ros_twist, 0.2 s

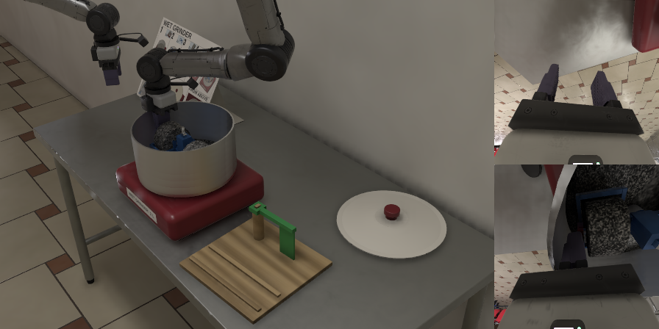R 135 31 193, -1 0 -100, -43 -90 1, 0. L 223 243 263, 0 0 -100, -86 -50 1, 56. Base. Camera -1054 -811 987, 75 37 -55, 42 -91 -4

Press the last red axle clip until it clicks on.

right_twist: {linear: {x: -0.002, y: 0.005, z: 0.000}, angular: {x: 0.01, y: -0.04, z: 0.15}}
right_gripper: {position: 0.000}
left_twist: {linear: {x: 0.000, y: 0.000, z: 0.000}, angular: {x: 0.00, y: 0.00, z: 0.00}}
left_gripper: {position: 0.056}
cmd_vel: {linear: {x: 0.000, y: 0.000}, angular: {z: 0.00}}
